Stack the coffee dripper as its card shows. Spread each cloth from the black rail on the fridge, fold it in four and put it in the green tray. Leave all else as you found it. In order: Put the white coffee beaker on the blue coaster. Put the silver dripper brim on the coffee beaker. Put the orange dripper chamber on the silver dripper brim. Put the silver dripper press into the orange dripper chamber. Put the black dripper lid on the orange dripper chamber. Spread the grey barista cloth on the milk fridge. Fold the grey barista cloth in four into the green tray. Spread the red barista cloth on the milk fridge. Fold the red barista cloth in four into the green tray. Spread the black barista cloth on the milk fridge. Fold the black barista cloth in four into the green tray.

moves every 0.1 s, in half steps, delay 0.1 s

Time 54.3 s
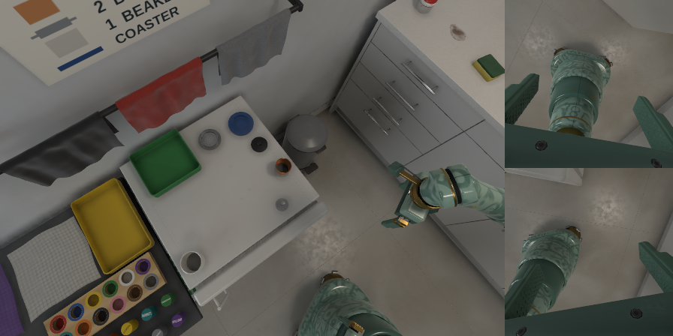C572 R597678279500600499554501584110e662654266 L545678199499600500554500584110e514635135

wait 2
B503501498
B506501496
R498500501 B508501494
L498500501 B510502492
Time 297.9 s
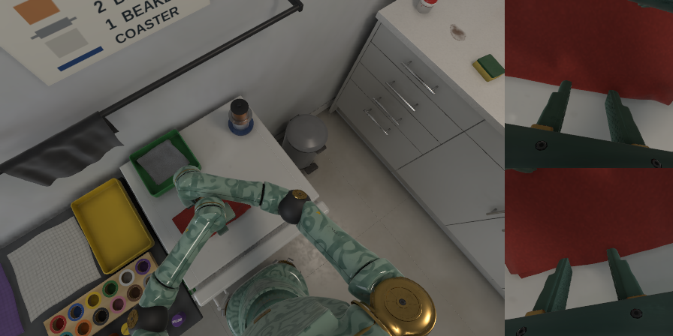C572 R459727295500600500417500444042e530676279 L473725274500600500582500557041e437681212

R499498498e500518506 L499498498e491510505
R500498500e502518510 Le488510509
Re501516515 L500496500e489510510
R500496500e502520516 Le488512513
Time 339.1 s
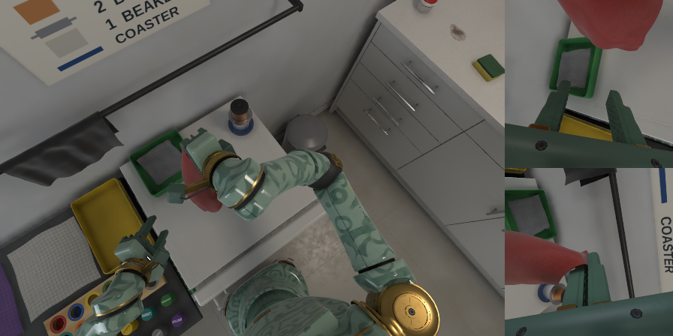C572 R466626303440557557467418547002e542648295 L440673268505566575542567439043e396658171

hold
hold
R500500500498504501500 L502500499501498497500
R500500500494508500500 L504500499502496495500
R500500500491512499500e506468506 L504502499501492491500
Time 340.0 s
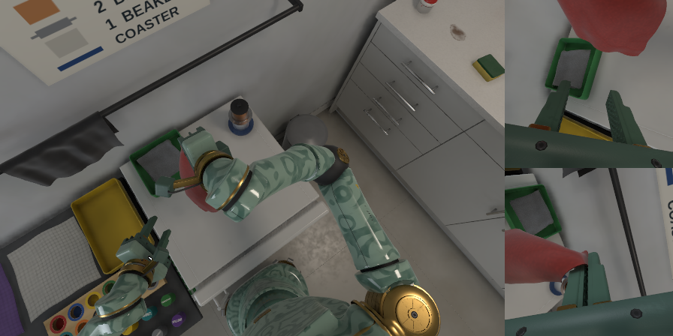C572 R466627304452564560477425561002e543637296 L442675268504564577556563446043e397660171

R501502502482524498500 L508504497503484484500
R500502500482524498500 L508506499502486487500
R500502500485524499500 L508504499502486487500
R500504500485524499500 L508504499503486486500
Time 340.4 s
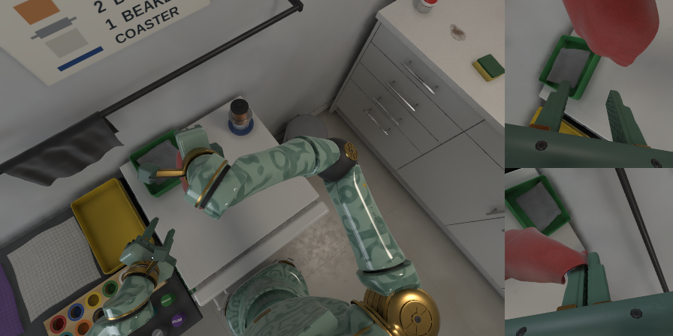C572 R465628304463571559487433573002e543626295 L443676268502562578567557453043e398663171

R500504500483524500500 L508506499503486486500
R500502500483524500500 L506506498501486485500
R500502500485524499500 L506504498501484485500
R499504498485524501500 L508504497503484486500
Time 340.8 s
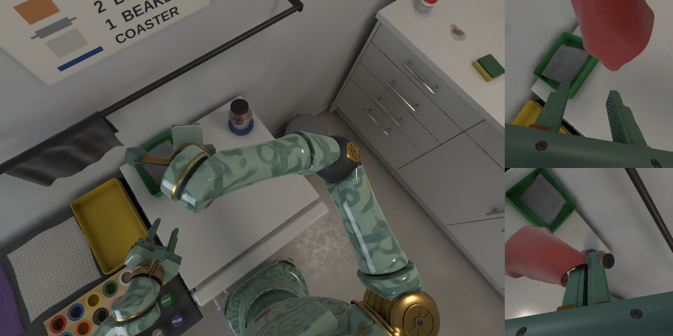C572 R465629305474579556502443582002e541619292 L444677268500561580578549462043e399666172

R499504498485524505500 L510504498503486486500
R500502500486522507500 L508504499502486487500
R501502502486522509500 L506504500502486487500
R499502503487524511500 L508506499503486486500
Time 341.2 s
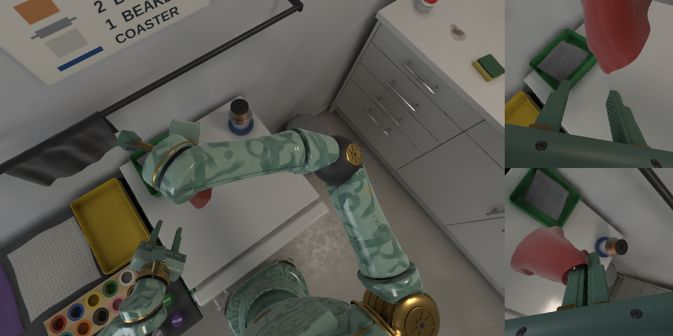C572 R465630305481584551519453586002e540615290 L446678267498559581587541473043e400669173

R499504503487524511500 L508506497503486486500
R500504500487524511500 L508504497503486484500
R500502500487524511500e497500499 L506504498502484487500
R501502502487524511500 L508506497502484487500
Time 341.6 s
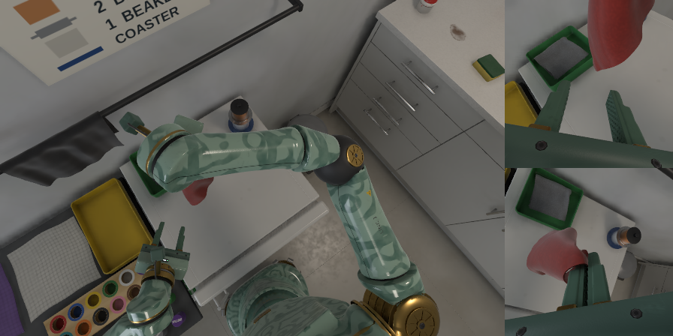C572 R465631305483587545539464585002e539614290 L447679267495557582594531484043e402672174

R499504503487524511500 L508506499503486486500
R498504501487524511500 L508506499503486484500
R498502501487524511500 L506504498502486487500
R500502500487524511500 L508504497502486487500
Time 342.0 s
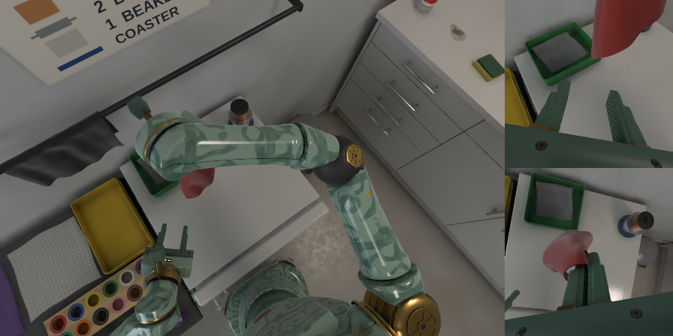C572 R464632306483590539557476579002e539613289 L449681267492556582598520495043e405676175

R500502500489524510500 L508506497503486486500
R499502503489522510500 L508506497503486486500
R498502501487522511500 L508504497502486487500
R500502500489520510500 L506502500502486487500
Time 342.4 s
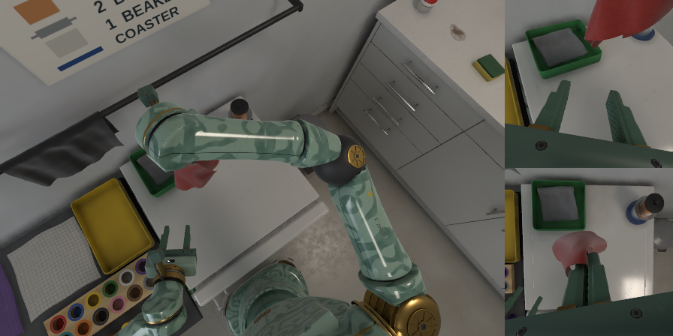C572 R464632306482593533572489569002e539612289 L450682267490556582599509506043e407680176

R501502502490518508500 L504504501502490489500
R500502500492514507500 L504504499502492493500
R497500499494512506500 L504502499500492494500
R500500500497508503500 L504502499501494496500
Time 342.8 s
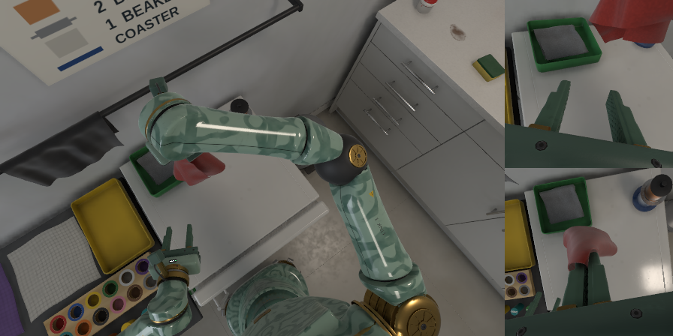C572 R463633307481594529580498560002e540612290 L451683267487556582599502514043e409682178

R500500500496506501500 L504500499501496497500
hold
hold
R502498499 L499500498
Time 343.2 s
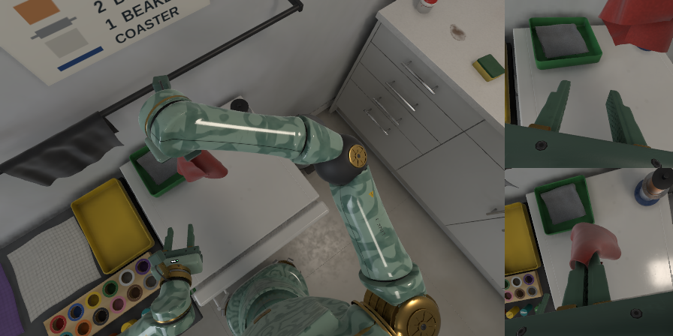C572 R463633307481594528583500556002e540612289 L452683267486556582599500517043e410683178

hold
hold
hold
hold
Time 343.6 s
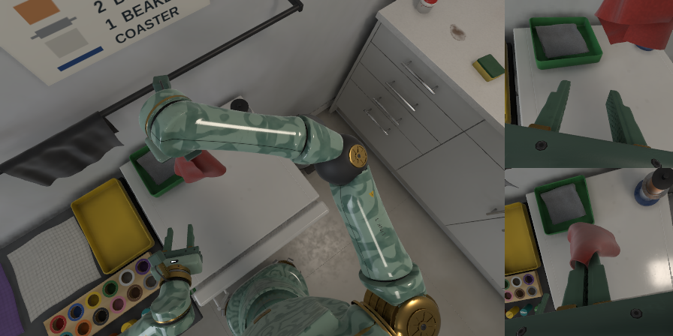C572 R463633307481594528582500557002e540612289 L451683266486556582599500517043e410683178

hold
hold
hold
hold
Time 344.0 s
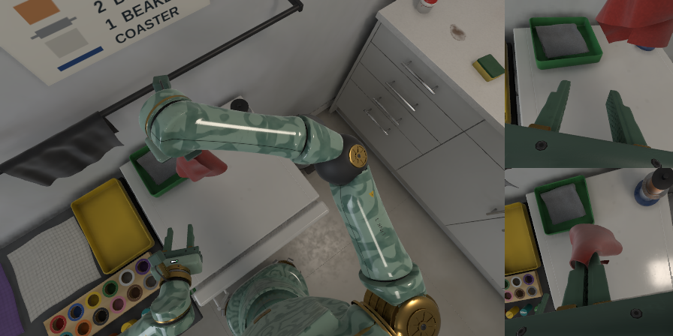C572 R463633307481594528582500557002e540612289 L451683266486556582599500517043e410683178

hold
hold
hold
hold
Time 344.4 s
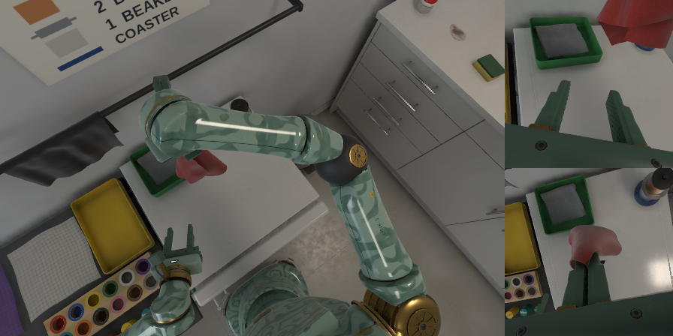C572 R463633307481594528582500557002e540612289 L451683266486556582599500517043e410683178

hold
hold
hold
hold
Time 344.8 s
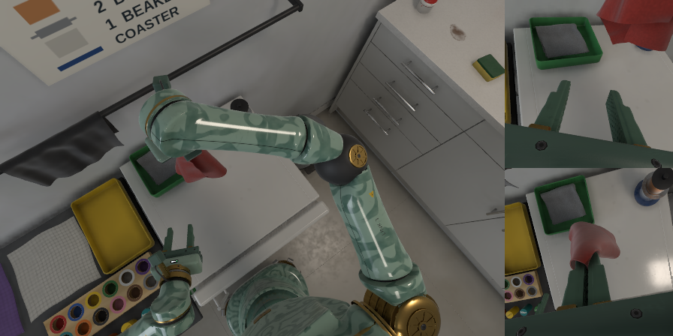C572 R463633307481594528582500557002e540612289 L451683266486556582599500517043e410683178

hold
hold
hold
hold
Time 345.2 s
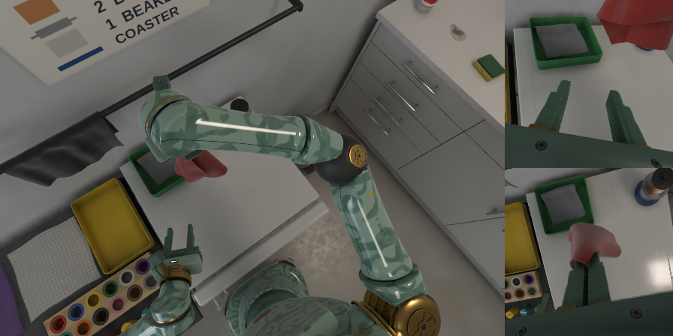C572 R463633307481594528582500557002e540612289 L451683266486556582599500517043e410683178

hold
hold
hold
hold
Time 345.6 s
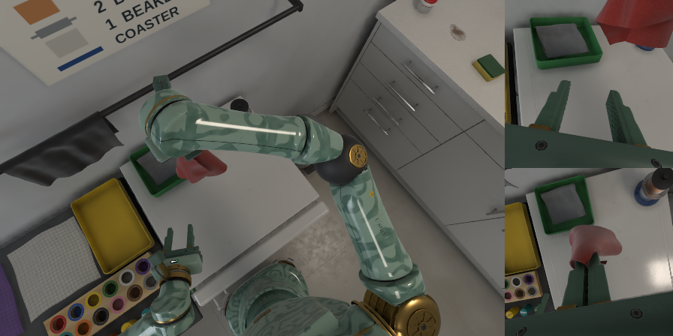C572 R463633307481594528582500557002e540612289 L451683266486556582599500517043e410683178

hold
hold
hold
hold
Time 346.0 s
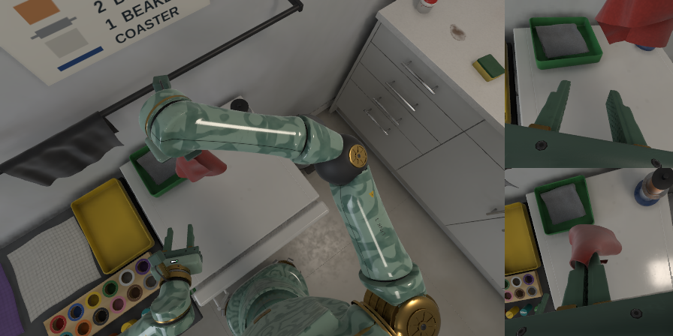C572 R463633307481594528582500557002e540612289 L451683266486556582599500517043e410683178

hold
hold
hold
hold
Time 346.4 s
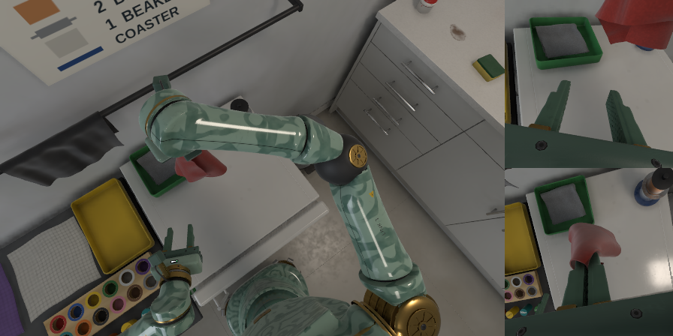C572 R463633307481594528582500557002e540612289 L451683266486556582599500517043e410683178

hold
hold
hold
hold
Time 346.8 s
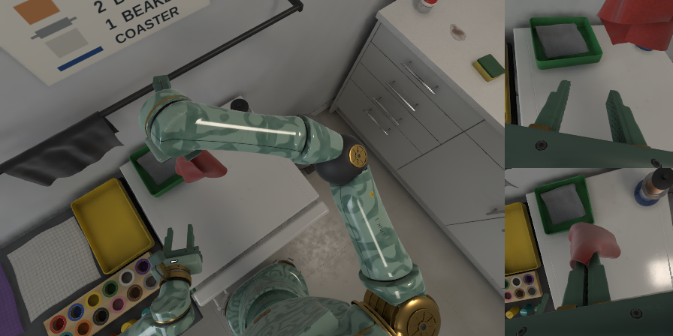C572 R463633307481594528582500557002e540612289 L451683266486556582599500517043e410683178

hold
hold
hold
hold
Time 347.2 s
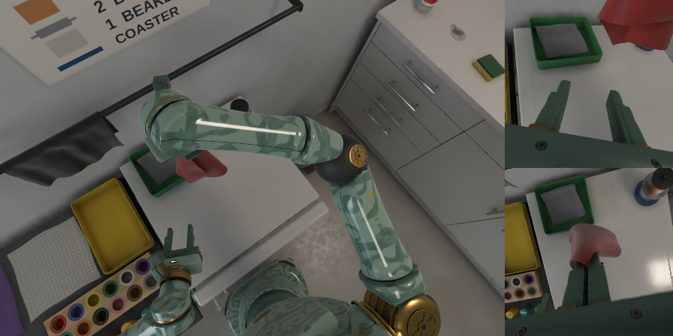C572 R463633307481594528582500557002e540612289 L451683266486556582599500517043e410683178

hold
hold
hold
hold
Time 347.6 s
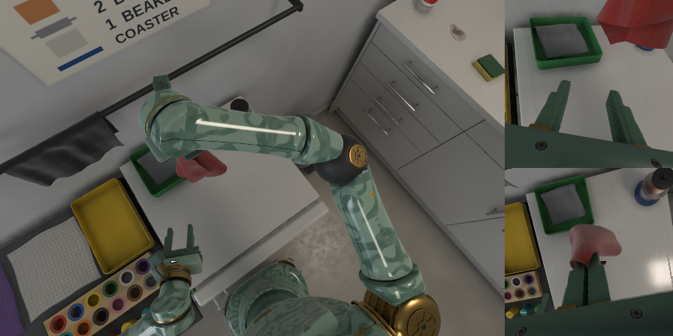C572 R463633307481594528582500557002e540612289 L451683266486556582599500517043e410683178

hold
hold
hold
R500498500501496502500 L503500503502500499500
R498498501501492502500 L507502508506500500500
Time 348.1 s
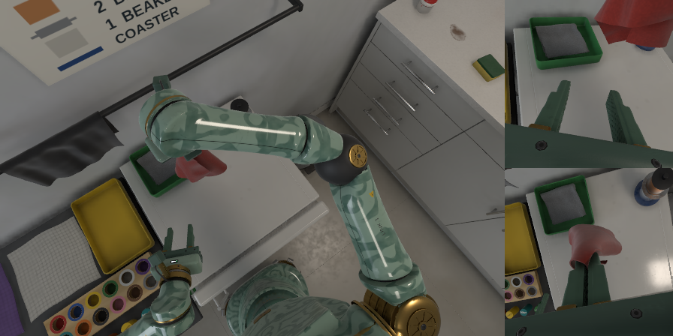C572 R463633307481594528582500557002e540612290 L451683267486555582599500517043e410683178

R499498503500486500500 L512502510511498502500
R498496505500482500500 L513502512514498503500
R498496505500480500500 L516504515516498503500
R497496503500478500500 L516504515516498503500
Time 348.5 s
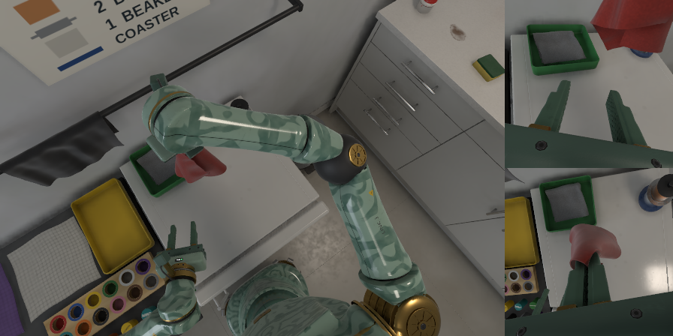C572 R463632308477594525575500566002e540614290 L454684269485548586598500518043e413687178

R498496505500478500500 L516504515517498505500
R496498506500478500500 L516502515517496505500
R495498504500478500500 L518502515516498503500
R497496503501478502500 L516504515516498503500
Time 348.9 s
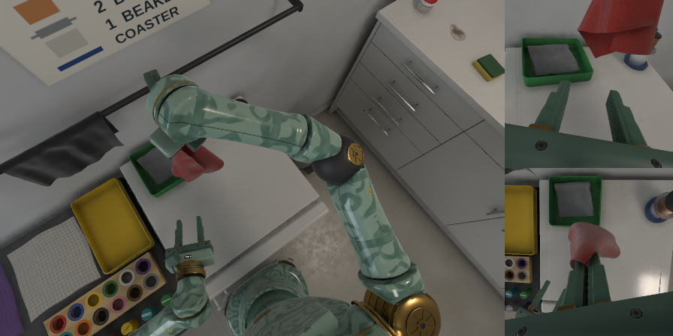C572 R462632309473594521562500578002e539616291 L458685273481537591598500520043e418691179

R497496503501478502500e495518504 L515504518516498503500
R498496505500478500500 L515502518516498503500
R496496506500478500500 L516502520517498505500
R497498503502476499500 L515504524518500504500
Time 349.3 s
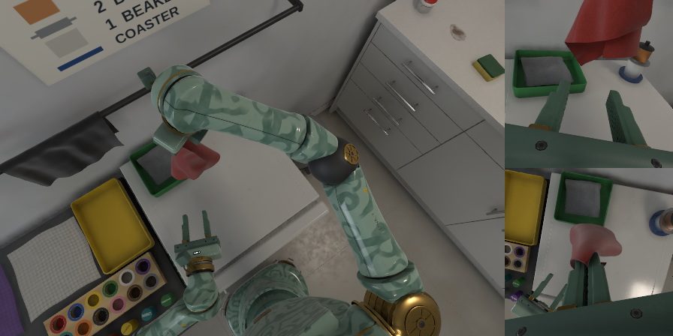C572 R461631310470594516548501588002e538618291 L461686278479525595598500522043e421694180

R497496503502476499500 L512502528518500502500e507504512
R497496503500478500500 L512502528516500503500e508502516
R497496503500478500500 L513502529517500505500
R497496503500478500500 L513502529517500505500
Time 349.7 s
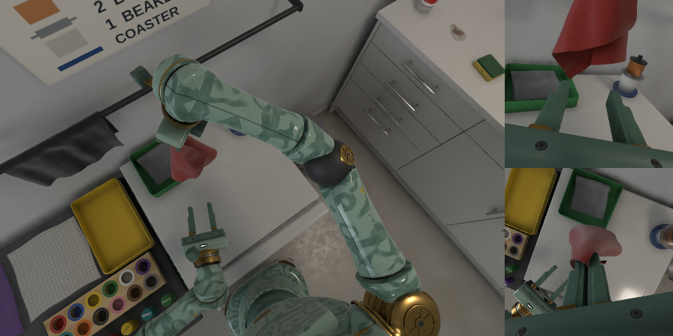C572 R460631311468594511531500595002e536619290 L464687284478512597598500522043e424695183

R499496503500480500500 L511502526516500503500
R499496503501480502500 L509502524513502502500
R497498503501484502500 L508500521511502502500
R499498503500488500500 L508500516510500503500
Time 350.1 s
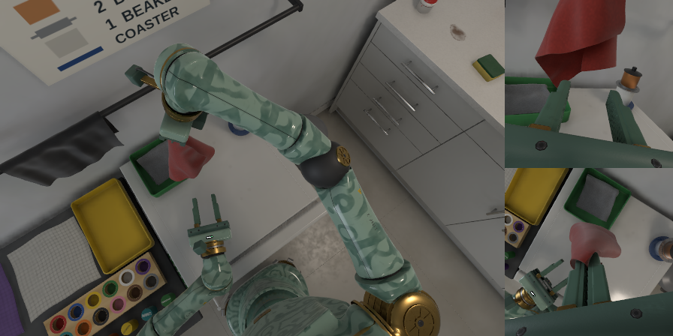C572 R459630312466594506516500599002e535620290 L466687290479500598598500521043e427696186

R500498500500490500500 L506500511507500502500
R500498500500492500500 L505500507504500501500
L501500504
hold
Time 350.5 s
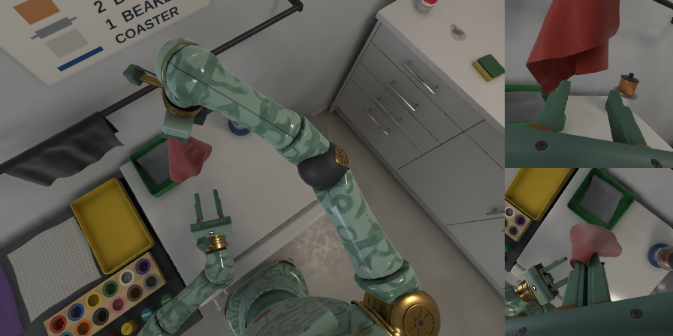C572 R459630313465594503510500600002e534619289 L467688293478495598598500522043e429697187

hold
hold
hold
hold
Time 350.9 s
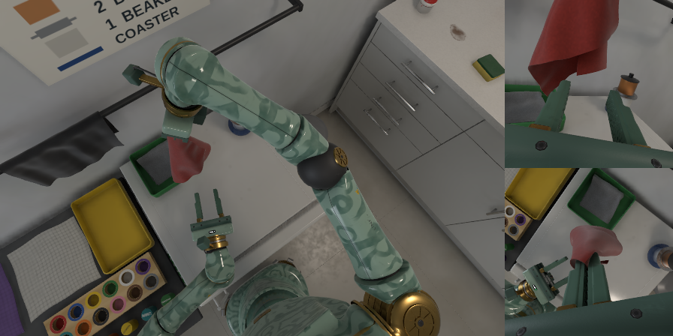C572 R459630313465594503510500600002e534619289 L467688293478495598598500522043e429697187

hold
hold
hold
hold
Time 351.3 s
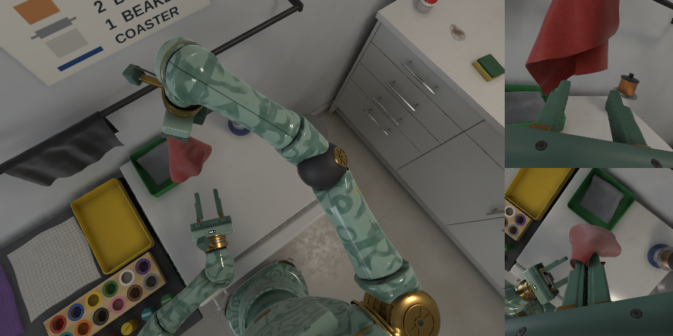C572 R459630313465594503510500600002e534619289 L467688293478495598598500522043e429697187

hold
hold
hold
hold
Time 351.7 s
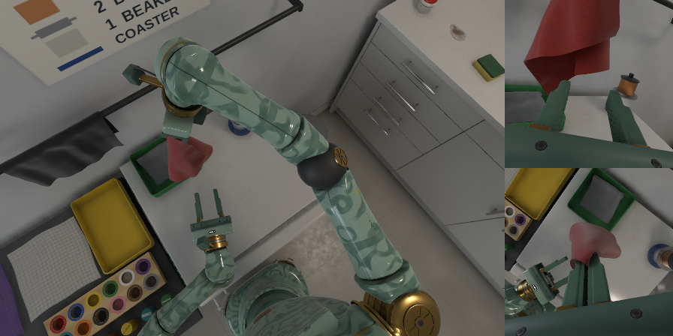C572 R459630313465594503510500600002e534619289 L467688293478495598598500522043e429697187

hold
hold
hold
hold
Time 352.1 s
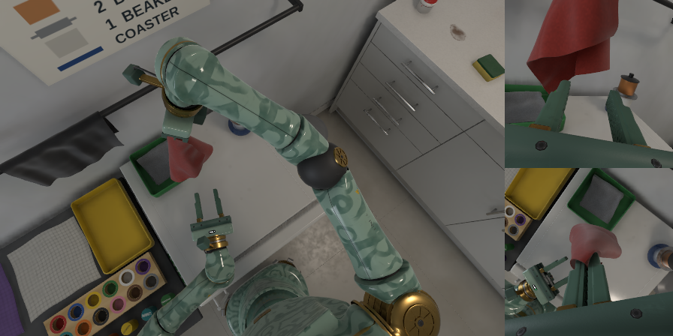C572 R459630313465594503510500600002e534619289 L467688293478495598598500522043e429697187

hold
hold
hold
hold
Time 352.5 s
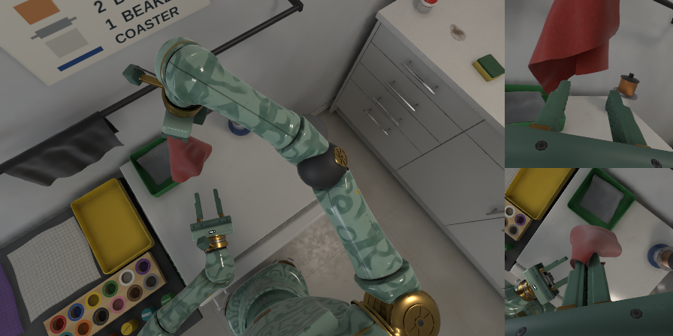C572 R459630313465594503510500600002e534619289 L467688293478495598598500522043e429697187

hold
hold
hold
hold
hold
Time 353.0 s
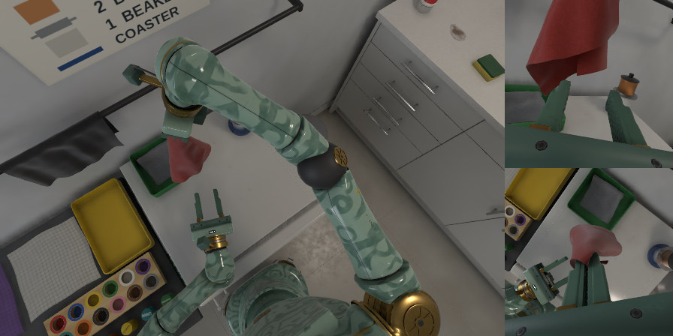C572 R459630313465594503510500600002e534619289 L467688293478495598598500522043e429697187

L498500505503504501500
L491500512503508501500
L485502518502512499500e472476504
L482504521502514499500e468470505
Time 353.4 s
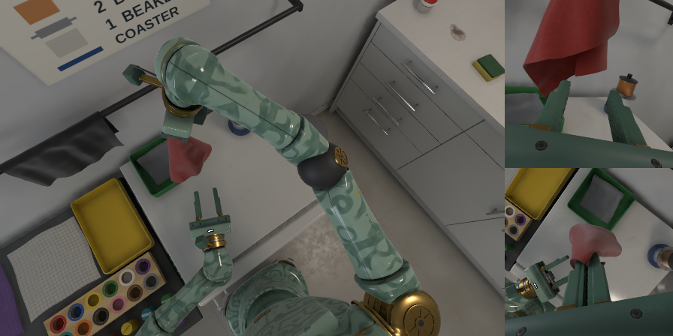C572 R459630313465594503510500600002e534620289 L465688295483494598598500517043e425694188

L483504523503516501500
L483502523503516501500
L489500528503514501500
L491500533503510501500
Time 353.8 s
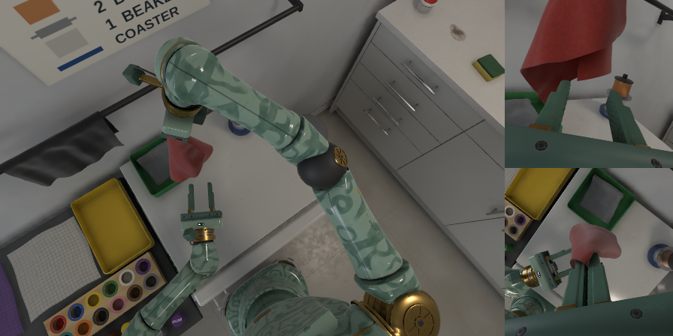C572 R459630313465594504510500600002e534619289 L461689300494492599600500506043e421689189

L495498538
L498494541
L502496540e513486531
L500496534
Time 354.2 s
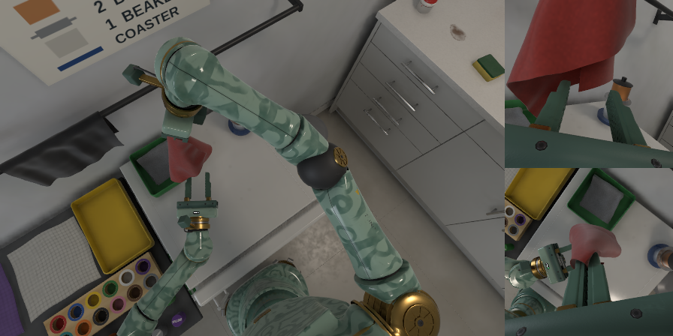C572 R459630313466594504510500600002e534619289 L460688309497491600600500503043e423686195

L499496526
L500496517
L501498508
hold
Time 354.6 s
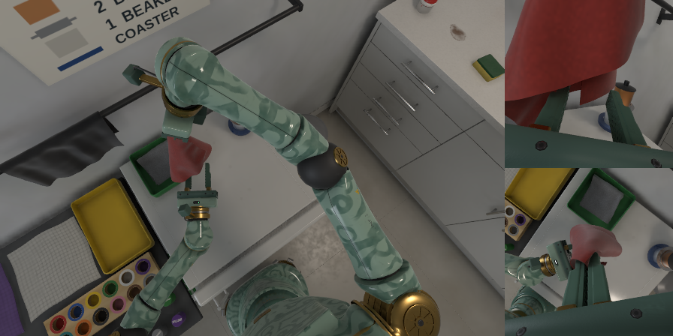C572 R459630313465594503510500600002e534619289 L460688315497491600600500503043e425685198

hold
L501498497
hold
hold
hold
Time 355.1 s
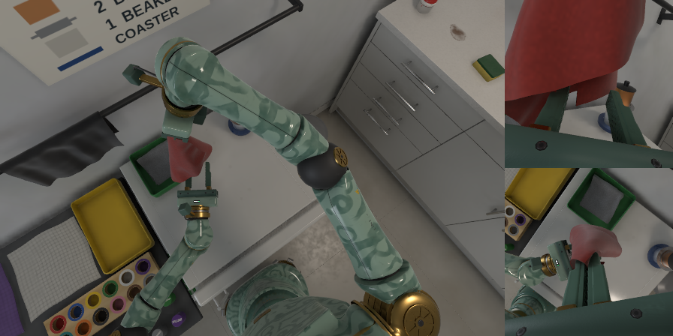C572 R459630313465594503510500600002e534619289 L460688315497491600600500503043e425685198

hold
hold
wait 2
L500498500500500500497
L501500502
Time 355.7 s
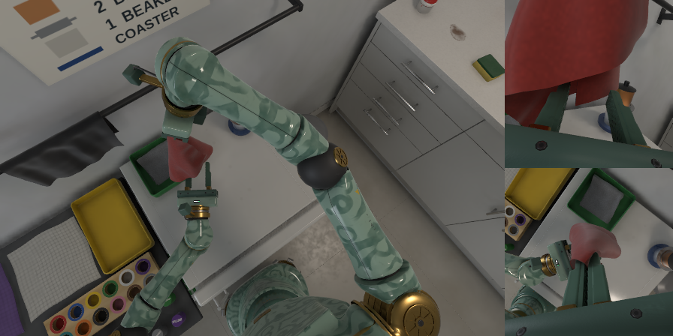C572 R459630313465594503510500600002e534619289 L460688315497491600600500503042e425685198

L501500502500500500497
hold
L501498502500500500497
hold
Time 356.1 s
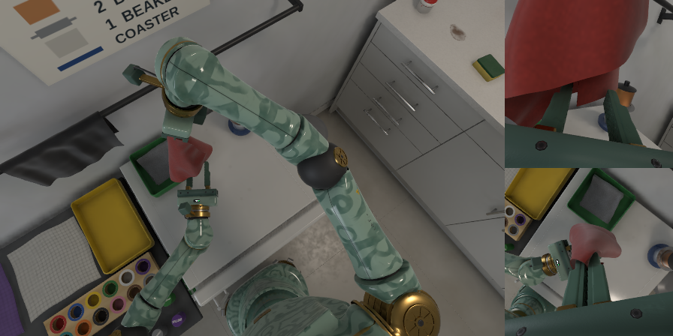C572 R459630313465594503510500600002e534619289 L460688315497491600600500503034e425685199

L501498502500500500497
hold
L500500500500500500497
hold
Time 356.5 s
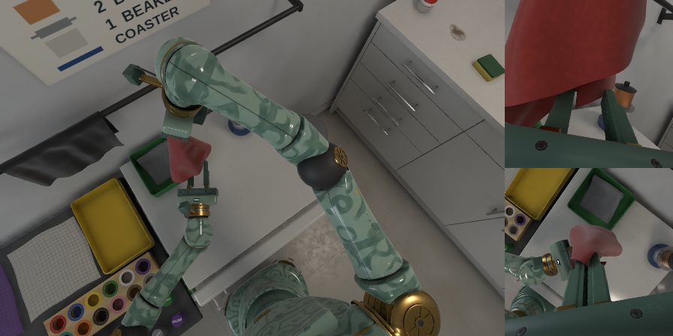C572 R459630313465594503510500600002e534619289 L460688316497491600600500503028e426685199

L500500500500500500497
hold
L501498497500500500497
L501498497
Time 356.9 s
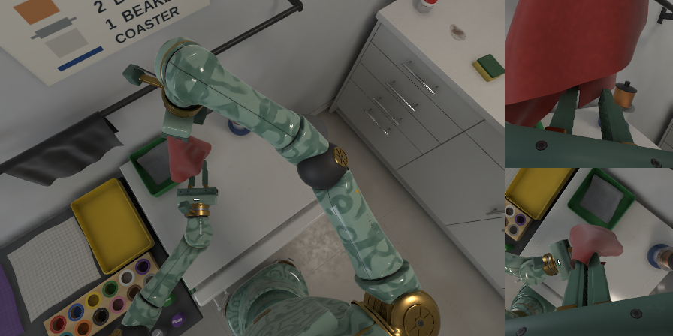C572 R459630313465594503510500600002e534619289 L460688316497491600600500503022e426685199

L499498498500500500497
hold
L500500500500500500497
hold
